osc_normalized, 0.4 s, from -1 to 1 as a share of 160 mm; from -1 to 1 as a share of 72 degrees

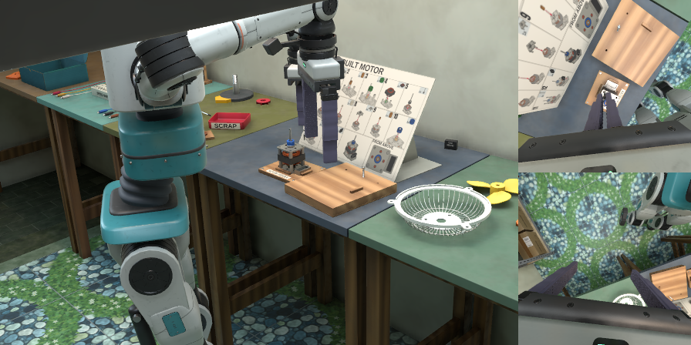R 330 -386 319, 0 0 -100, 0 100 0, 128. L 430 207 160, 0 0 -100, -43 -90 0, 8. Base. Camera 46 -1541 771, 13 91 -39, 98 -17 -6

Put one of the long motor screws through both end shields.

[0.000, 0.000, 0.000, 0.000, 0.000, 0.000, -1.00, -0.025, 0.035, -0.017, -0.003, 0.004, 0.029, 1.00, 0.000, 0.000, 0.000]
